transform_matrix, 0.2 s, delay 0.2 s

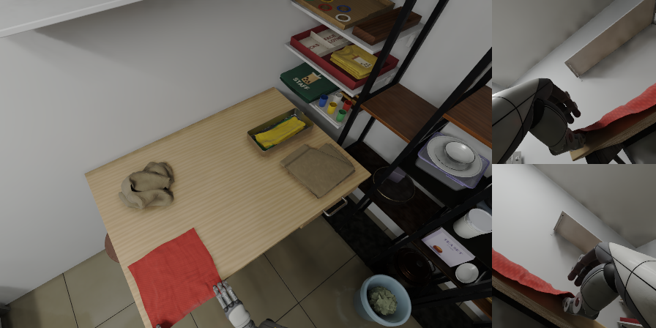R 553 -127 19, 98 -2 -22, 22 0 98, 30, tips 15 27 134, 24 74 135, 6 72 135, -11 74 131. L 562 112 18, 98 -2 -22, -22 0 -98, 27, tips 15 -27 134, 25 -72 135, 6 -69 136, -12 -71 132. Base. Camera 379 -106 1087, 45 -34 -83, -59 -81 2
right matrix: 0.018 0.216 0.976 0.553 1.000 -0.001 -0.019 -0.127 -0.004 0.976 -0.216 0.019; gripper: 0.030; thumb: 0.015 0.027 0.134; index: 0.024 0.074 0.135; middle: 0.006 0.072 0.135; ring: -0.011 0.074 0.131
left matrix: -0.025 -0.219 0.975 0.562 -1.000 0.001 -0.025 0.112 0.004 -0.976 -0.219 0.018; gripper: 0.027; thumb: 0.015 -0.027 0.134; index: 0.025 -0.072 0.135; middle: 0.006 -0.069 0.136; ring: -0.012 -0.071 0.132
base: 0.000 0.000 0.000

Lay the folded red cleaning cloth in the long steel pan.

right matrix: 0.018 0.219 0.976 0.553 1.000 -0.009 -0.017 -0.127 0.005 0.976 -0.219 0.014; gripper: 0.018; thumb: 0.016 0.033 0.134; index: 0.024 0.068 0.135; middle: 0.006 0.064 0.135; ring: -0.011 0.067 0.131
left matrix: -0.025 -0.220 0.975 0.562 -1.000 0.002 -0.025 0.112 0.003 -0.975 -0.220 0.014; gripper: 0.014; thumb: 0.016 -0.034 0.134; index: 0.025 -0.064 0.135; middle: 0.006 -0.061 0.135; ring: -0.012 -0.061 0.132
